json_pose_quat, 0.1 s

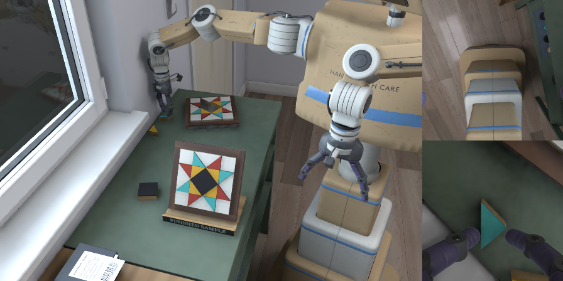R 24 -761 864, 0 0 -100, 42 91 0, 24, tips 0 -20 146, 0 20 147. L 347 -11 1073, 0 0 -100, 0 -100 0, 126, tips 0 75 146, 0 -74 147. Base. Camera 1073 118 1730, -67 -43 -60, -52 85 -3
{"right": {"position": [0.024, -0.761, 0.864], "rotation": [0.000, -0.217, -0.976, -0.001], "gripper": 0.024, "thumb": [0.000, -0.020, 0.146], "index": [0.000, 0.020, 0.147]}, "left": {"position": [0.347, -0.011, 1.073], "rotation": [0.000, -1.000, 0.000, 0.001], "gripper": 0.126, "thumb": [0.000, 0.075, 0.146], "index": [0.000, -0.074, 0.147]}, "base": [0.000, 0.000, 0.000]}

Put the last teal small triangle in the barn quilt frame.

{"right": {"position": [0.024, -0.761, 0.854], "rotation": [0.000, -0.215, -0.977, -0.001]}, "left": {"position": [0.347, -0.010, 1.073]}}
